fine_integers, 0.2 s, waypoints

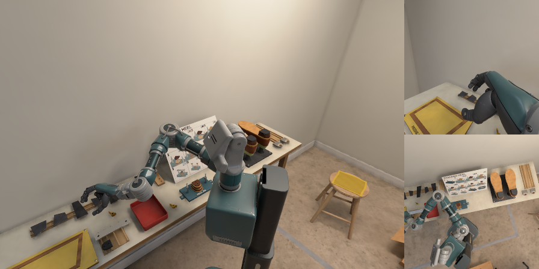R 570 122 243, 57 47 -68, 82 -36 44, 51, tips 15 13 124, 24 79 125, 7 80 126, -10 40 66, -21 39 59. Base. Camera 13 574 937, 20 -82 -53, -97 -25 1
57043,12247,24298,-22493,-17615,-12500,5100,1512,1339,12395,2410,7902,12510,661,7977,12566,-953,4030,6577,-2108,3912,5946,0,0,0

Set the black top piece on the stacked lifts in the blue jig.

56577,12487,20556,-20075,-20835,-9194,5121,1517,1348,12396,2407,7918,12512,656,7915,12560,-956,4037,6592,-2082,3912,5948,-11,-24,1
